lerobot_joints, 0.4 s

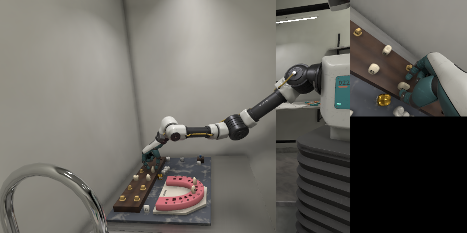R joints 28 42 66 19 -67 30, 503 -625 64, 0 0 -100, 72 -69 -1, 13, tips 15 27 124, 16 67 125, 6 43 73, -10 40 66, -21 39 59. Torso joints 442. Base. Camera 907 238 486, -54 -82 -19, -82 56 -9
{"j1.pos": 27.5, "j2.pos": 42.1, "j3.pos": 66.3, "j4.pos": 18.9, "j5.pos": -66.7, "j6.pos": 30.5, "grip.pos": 14, "thumb_x.pos": 15.4, "thumb_y.pos": 26.6, "thumb_z.pos": 123.8, "index_x.pos": 15.6, "index_y.pos": 66.6, "index_z.pos": 125.1, "middle_x.pos": 6.2, "middle_y.pos": 43.2, "middle_z.pos": 73.5, "ring_x.pos": -9.8, "ring_y.pos": 40.2, "ring_z.pos": 65.6, "little_x.pos": -21.1, "little_y.pos": 38.8, "little_z.pos": 59.4, "t1.pos": 441.6, "forward.pos": 0.0, "left.pos": 0.0, "turn_left.pos": 0.0}

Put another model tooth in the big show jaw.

{"j1.pos": 27.3, "j2.pos": 41.4, "j3.pos": 64.7, "j4.pos": 18.2, "j5.pos": -64.8, "j6.pos": 30.4, "grip.pos": 14, "thumb_x.pos": 14.4, "thumb_y.pos": 26.4, "thumb_z.pos": 124.5, "index_x.pos": 14.7, "index_y.pos": 67.7, "index_z.pos": 125.9, "middle_x.pos": 6.6, "middle_y.pos": 43.3, "middle_z.pos": 74.1, "ring_x.pos": -10.0, "ring_y.pos": 40.2, "ring_z.pos": 66.4, "little_x.pos": -20.8, "little_y.pos": 38.8, "little_z.pos": 58.8, "t1.pos": 441.6, "forward.pos": 0.0, "left.pos": 0.1, "turn_left.pos": 0.0}
